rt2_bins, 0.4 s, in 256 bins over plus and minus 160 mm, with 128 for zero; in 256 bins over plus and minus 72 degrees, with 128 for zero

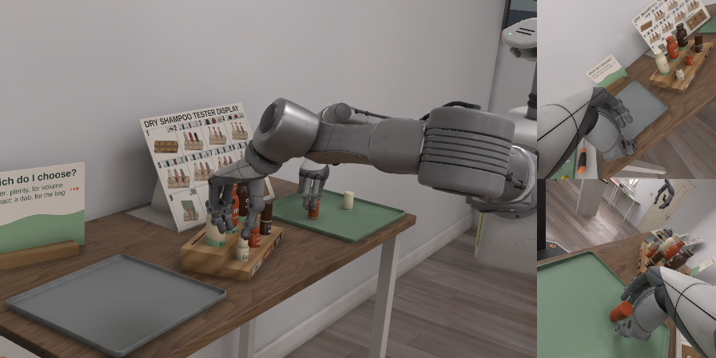R 610 -298 889, 1 0 -100, -4 100 0, 38, tips 14 24 134, 26 78 136, 7 78 135, -11 43 71. L 502 398 1053, -1 0 -100, -97 25 1, 31, tips 15 -27 134, 26 -74 135, 7 -74 135, -11 -44 71. Base. Camera -22 1462 1497, 39 -88 -28, -90 -42 7

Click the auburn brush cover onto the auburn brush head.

0 128 128 125 128 128 127 237 130 138 128 128 120 128 128 121 128 128 128 128 128 128 128 128 128 128 179 128 128 128 128 128 128 128 128 128 128 128 128 128 128 128
